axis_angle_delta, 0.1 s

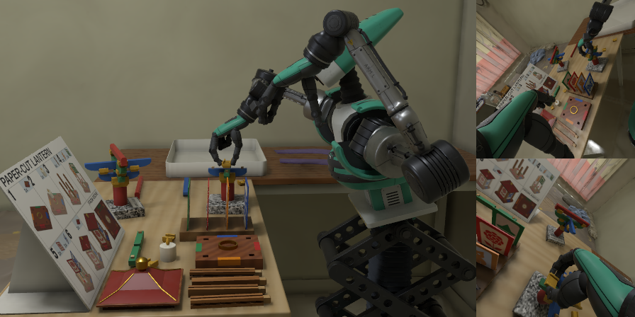R 456 -18 157, 1 0 -100, 100 -2 1, 21, tips 16 27 124, 23 64 125, 7 63 126, -10 43 56, -22 41 51. L 298 369 335, 0 -1 -100, -86 50 0, 96, tips 15 12 123, 21 -106 124, 4 -106 125, -13 -107 122, -28 -104 102. Base. Camera 392 1473 498, 2 -98 -22, -100 -2 0

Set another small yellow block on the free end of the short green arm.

right position: 0.0 0.0 0.0; rotation: -0.55 -0.23 0.80 0.9; gripper: 0.7; thumb: 0.1 1.5 -0.4; index: -0.1 -0.6 -0.1; middle: -0.1 -0.8 -0.3; ring: 0.0 -0.1 0.0; little: 0.0 0.0 0.0
base: 0.0 0.0 0.0
